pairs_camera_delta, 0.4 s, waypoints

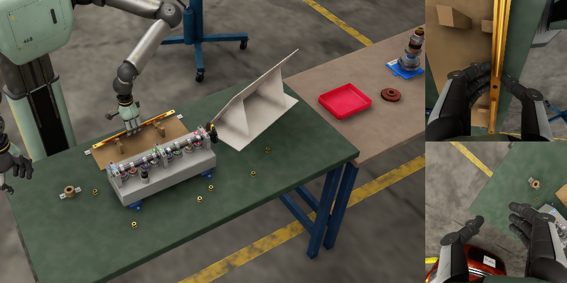R -586 119 1446, 1 69 72, 28 -69 67, 45, tips 0 -32 145, 23 31 147, 0 31 147, -23 31 147. L -343 -51 2030, 1 72 70, -56 -57 60, 14, tips 0 16 144, 23 -16 146, 0 -16 146, -23 -16 147. Base. Camera 1438, 0 -70 -72

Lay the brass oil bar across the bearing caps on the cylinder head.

R: position x=+0 y=+0 z=+0 rotation rx=+0.0 ry=+0.0 rz=-0.1 grip=+1 thumb thumb_x=+0 thumb_y=-1 thumb_z=+0 index index_x=+0 index_y=+1 index_z=+0 middle middle_x=+0 middle_y=+0 middle_z=+0 ring ring_x=+0 ring_y=+1 ring_z=+0 | L: position x=+0 y=-3 z=-3 grip=-14 thumb thumb_x=+0 thumb_y=-14 thumb_z=-6 index index_x=+0 index_y=+7 index_z=-3 middle middle_x=+0 middle_y=+7 middle_z=-3 ring ring_x=+0 ring_y=+9 ring_z=-3
